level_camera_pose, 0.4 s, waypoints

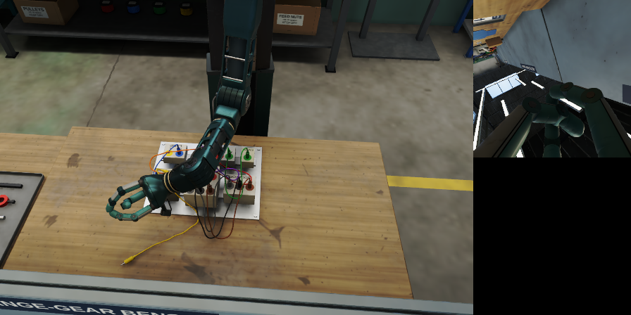R -318 830 504, -85 5 -52, 32 -73 -61, 12, tips 0 30 107, 4 3 148, -8 4 151. Base. Camera 1866, 0 77 63, 100 0 0
R421707376415505448532427439012t500500500i500500500m500500500 B500500500

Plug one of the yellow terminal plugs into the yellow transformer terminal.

R424708364440519422570465437000t500500498i496498497m506497497
